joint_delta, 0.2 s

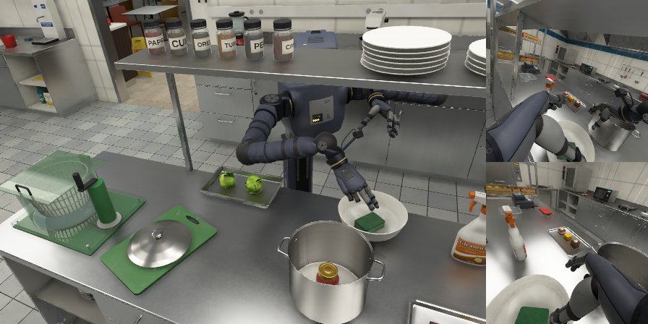R joints 81 43 -65 91 -114 68 -117, 662 -155 215, 7 45 -89, 99 -14 0, 89, tips 15 -5 124, 24 99 126, 6 99 125, -10 40 66, -21 39 59. L joints 91 39 -69 138 -143 84 -46, 474 9 334, 42 -74 -52, -90 -38 -19, 96, tips 15 12 123, 21 -106 124, 4 -106 125, -13 -107 122, -28 -104 102. Torso joints 711. Camera 1393 -781 978, -80 24 -55, 34 94 -9

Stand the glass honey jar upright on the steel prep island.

R529504506446487524521501t501501500i500499500m500500500r500500499l500500500 L500500500499500500500500
